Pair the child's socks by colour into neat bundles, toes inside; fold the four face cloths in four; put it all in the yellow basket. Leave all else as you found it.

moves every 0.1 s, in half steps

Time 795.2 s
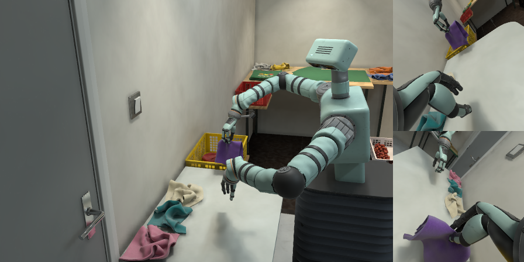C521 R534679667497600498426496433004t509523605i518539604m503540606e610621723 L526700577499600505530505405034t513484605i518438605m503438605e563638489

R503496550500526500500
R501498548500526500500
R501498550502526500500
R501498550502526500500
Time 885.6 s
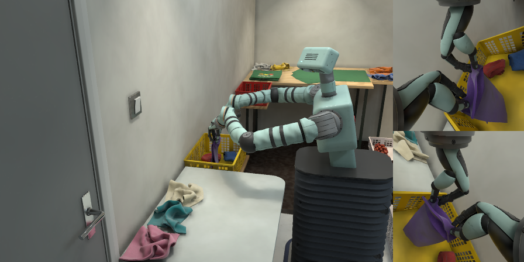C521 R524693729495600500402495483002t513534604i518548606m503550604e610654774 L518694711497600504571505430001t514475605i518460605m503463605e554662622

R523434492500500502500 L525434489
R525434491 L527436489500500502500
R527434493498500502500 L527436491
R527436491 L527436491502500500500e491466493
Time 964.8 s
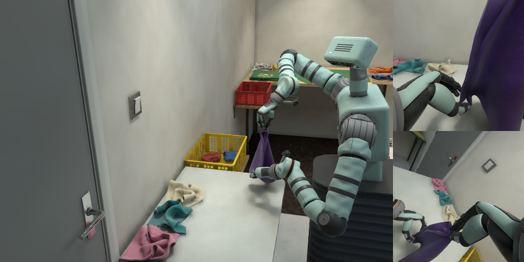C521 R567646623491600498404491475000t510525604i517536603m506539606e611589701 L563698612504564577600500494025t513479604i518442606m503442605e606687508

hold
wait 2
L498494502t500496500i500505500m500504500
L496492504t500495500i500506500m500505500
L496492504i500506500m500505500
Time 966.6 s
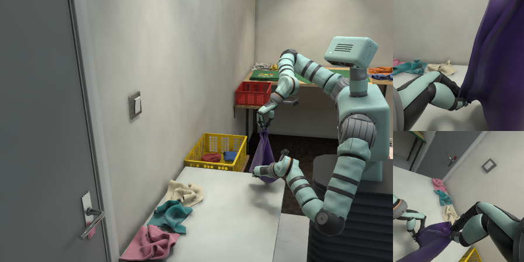C521 R567646623491600498404491475000t510525604i517536603m506539606e611589701 L562697613504564577600500494000t512470605i517457606m503459606e604687509

hold
hold
hold
Lt503476490i497515493
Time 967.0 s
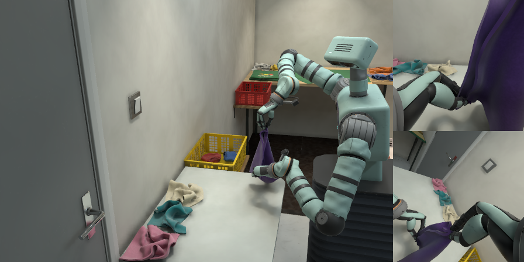C521 R567646623491600498404491475000t510525604i517536603m506539606e611589701 L562697613504564577600500494000t512468605i519458605m503458605e604687509

hold
hold
Li498516493
hold
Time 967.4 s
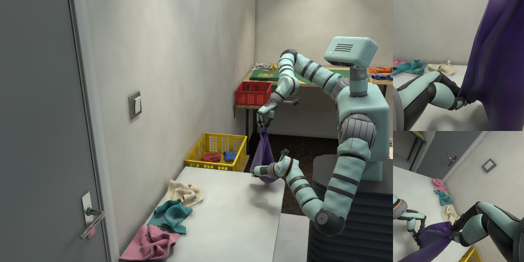C521 R567646623491600498404491475000t510525604i517536603m506539606e611589701 L562697613504564577600500494000t511469605i518458605m503458605e604687509

hold
hold
hold
hold
hold
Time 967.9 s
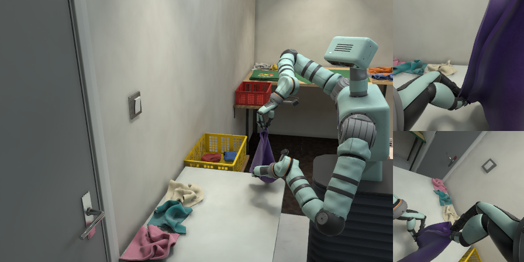C521 R567646623491600498404491475000t510525604i517536603m506539606e611589701 L562697613504564577600500494000t511469605i518458605m503458605e604687509

R500496502 L497490492496504500500
R498498504500502500500 L492482485492506501500
R498498504500504500500 L490476477488510503500
R497500506500504500500 L487472471486514503500
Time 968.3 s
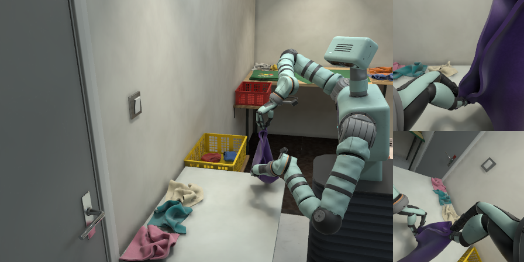C521 R567646623492600498403491476000t510525604i517536603m506539606e611589701 L560694610507568573599501490000t511469605i518458605m503458605e599682506

R495500509500504500500 L485468469484514502500
R495500509500504500500 L483464470484516502500
R495502509500504500500 L483462472484516504500
R493504511500506500500 L483462474482516504500
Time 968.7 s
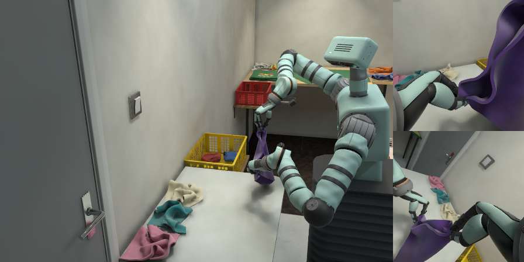C521 R565647625492600498403492479000t510525604i517536603m506539606e611590702 L556687603513577563598501478000t511469605i518458605m503458605e589669499

R493502511 L486462477480518504500
R495502511500504502500 L486460481483518506500
R495504511500506502500 L488460483483518510500
R495506511500506500500 L488460485483518512500
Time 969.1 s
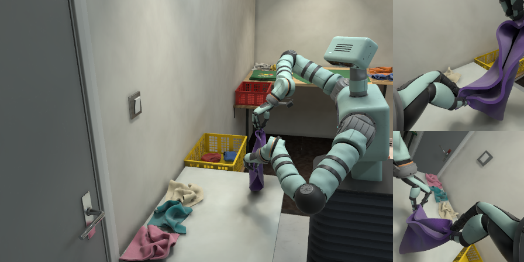C521 R563648627491600498402491483000t510525604i517536603m506539606e611590702 L553679597516585549594502465000t511469605i518458605m503458605e581655495

R493508511500504500500 L487460487483520512500
R493508513500504500500 L487460487481520512500
R494508515500504500500 L487460489481518514500
R494510515500504500500 L487460491483518514500
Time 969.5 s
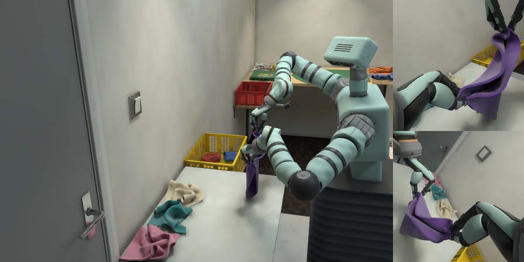C521 R561651630492600498401491486000t510525604i517536603m506539606e611592703 L549671594514593535587505451000t512469605i518458605m503458605e576644495

R493512513500506500500 L489458491483518512500
R493512513500506502500 L489458493483518512500
R495512513500504502500 L490462497483516512500
R495510513500504500500 L492466501485516510500
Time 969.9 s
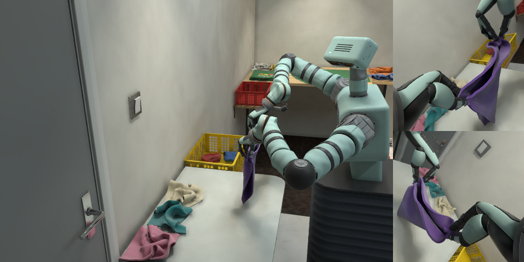C521 R559654633491600499401491490000t510525604i517536603m506539606e611595704 L546663592509597521579506439000t512469605i518458605m503458605e573635496

R497508510 L494470501489512507500
R499506506500502500500 L496478500493508507500
L500486502
R502498502 L502494502498502500500
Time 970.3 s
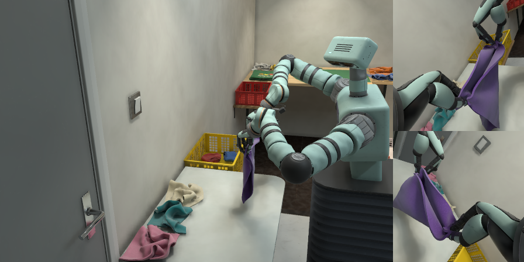C521 R558656634491600499401491492000t510525604i517536603m506539606e610596705 L544658592505599514575505434000t512469605i518458605m503458605e571632498

hold
hold
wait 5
Li500497501
Li499495501
